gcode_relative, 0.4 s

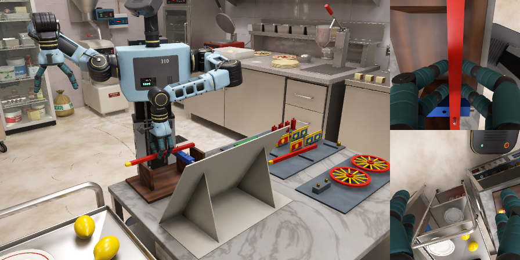R 263 -395 364, 0 0 -100, 0 100 0, 112, tips 19 -66 131, 19 66 131, -19 66 131, -19 -66 131. L 405 -50 107, -1 -1 -100, -95 -32 1, 11, tips 19 14 130, 19 -14 130, -19 -14 131, -19 14 130. Base. Camera 1523 -227 645, -90 25 -37, 28 96 -2

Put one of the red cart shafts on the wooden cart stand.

T2 G91 G1 X0.0 Y0.0 Z0.0 A0.0 B0.0 C0.0 S21.6
T2 M100 (thumb) 0.0 8.2 0.5
T2 M100 (index) 0.0 -8.3 1.3
T2 M100 (middle) 0.0 -8.4 1.4
T2 M100 (ring) 0.0 9.2 1.2
